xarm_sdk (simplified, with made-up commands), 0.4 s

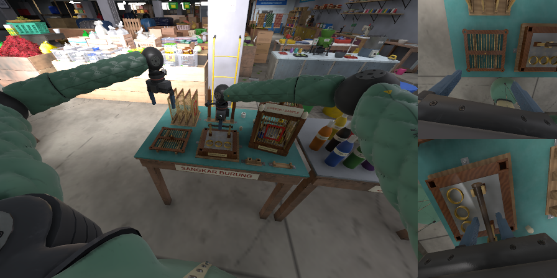R 811 214 869, 0 -1 -100, 97 22 -1, 38. L 675 491 1031, 0 0 -100, 0 -100 0, 110. Base. Head 21 42. Camera 142 37 1384, 69 26 -67, 35 -93 0
right.set_servo_cartesian([811.4, 214.0, 869.3, -179.6, 0.5, 102.9])
right.set_gripper_position(291)
left.set_servo_cartesian([675.3, 491.4, 1031.2, 179.9, 0.1, 0.0])
left.set_gripper_position(850)
base.move(0.0, 0.0, 0.0)
head.move(20.8, 41.6)

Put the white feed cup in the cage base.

right.set_servo_cartesian([811.8, 213.5, 895.5, -179.7, 0.4, 102.9])
left.set_servo_cartesian([675.4, 491.6, 1031.0, 180.0, 0.1, 0.0])
